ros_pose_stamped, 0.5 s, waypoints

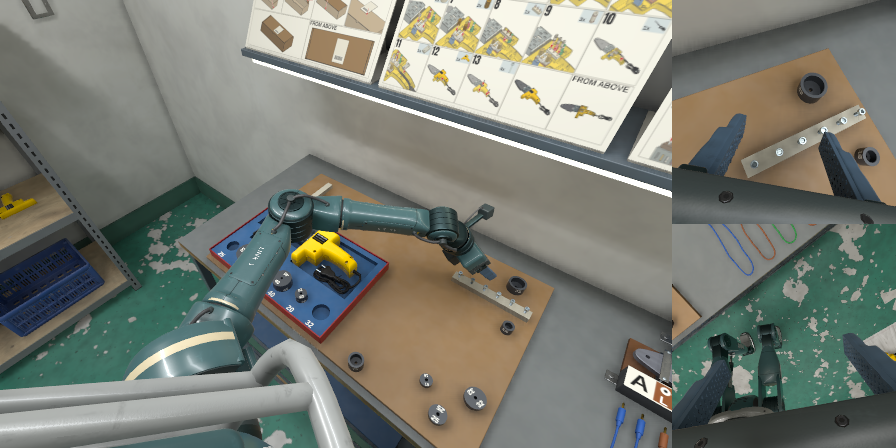R 382 -292 1159, 0 0 -100, 0 -100 0, 110. L 674 262 906, 62 -15 -77, -24 -97 0, 72. Base. Camera 152 -43 1561, 30 64 -71, 89 -46 -4
right_pose: {position: {x: 0.3816, y: -0.2919, z: 1.1586}, orientation: {x: 1.000, y: 0.000, z: 0.000, w: 0.000}}
right_gripper: {position: 0.1100}
left_pose: {position: {x: 0.6743, y: 0.2620, z: 0.9064}, orientation: {x: 0.935, y: -0.112, z: 0.335, w: 0.042}}
left_gripper: {position: 0.0720}
base: {forward: 0.0000, left: 0.0000, turn_left: 0.000}

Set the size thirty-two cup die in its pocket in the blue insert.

right_pose: {position: {x: 0.3815, y: -0.2921, z: 1.1586}, orientation: {x: 1.000, y: 0.000, z: 0.000, w: 0.000}}
left_pose: {position: {x: 0.7544, y: 0.2049, z: 0.8869}, orientation: {x: 0.929, y: -0.066, z: 0.363, w: 0.024}}
